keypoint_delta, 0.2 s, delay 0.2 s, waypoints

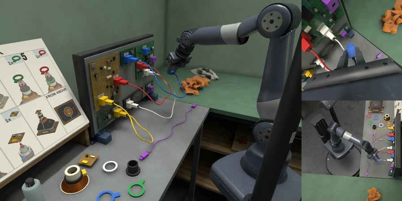R 107 326 1022, -30 82 49, 87 2 50, 25. Camera 552, 0 44 90, 100 0 0

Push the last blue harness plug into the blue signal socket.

R474450524491496485442495471
